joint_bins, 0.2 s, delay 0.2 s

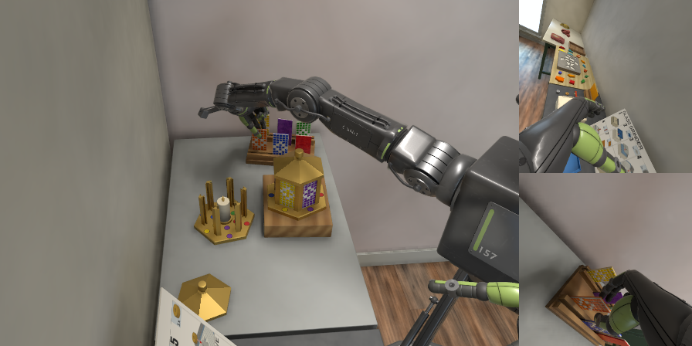R joints -24 102 -65 35 132 -74 65, -36 -810 113, -28 38 -88, -79 -61 -1, 26, tips 15 26 125, 23 65 126, 6 68 126, -10 40 66, -22 39 60. L joints 112 27 -68 122 -124 99 -19, 459 1 477, 60 -70 -38, -71 -69 16, 96, tips 15 12 123, 21 -106 124, 4 -106 125, -13 -107 122, -28 -104 102. Torso joints 394. Base. Camera 832 53 985, -54 -54 -65, -71 71 0

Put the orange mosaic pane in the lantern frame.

128 128 128 128 128 128 128 27 128 130 128 128 124 128 128 125 128 128 128 128 128 128 128 128 128 128 128 128 128 128 255 128 128 128 128 128 128 128 128 128 128 128 128 128 128 128 128 128 128 128
